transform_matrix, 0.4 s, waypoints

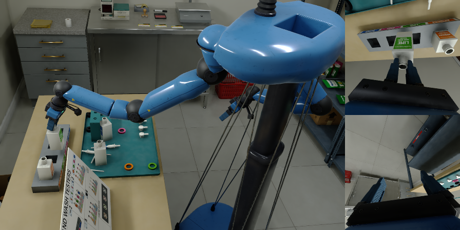R 211 -215 129, 52 0 -85, 0 100 0, 94. L 656 569 212, 32 18 -93, -51 86 -2, 23. Base. Camera -500 1137 1160, 51 -63 -58, -74 -67 7
right matrix: -0.853 0.001 0.521 0.211 0.000 1.000 -0.003 -0.215 -0.521 -0.002 -0.853 0.129; gripper: 0.094
left matrix: -0.796 -0.512 0.325 0.656 -0.481 0.859 0.175 0.569 -0.369 -0.017 -0.929 0.212; gripper: 0.023
base: 0.000 0.000 0.000

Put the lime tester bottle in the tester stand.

right matrix: -0.857 -0.004 0.515 0.211 -0.001 1.000 0.007 -0.216 -0.515 0.005 -0.857 0.129
left matrix: -0.753 -0.567 0.335 0.646 -0.519 0.824 0.228 0.611 -0.405 -0.002 -0.914 0.181; gripper: 0.000
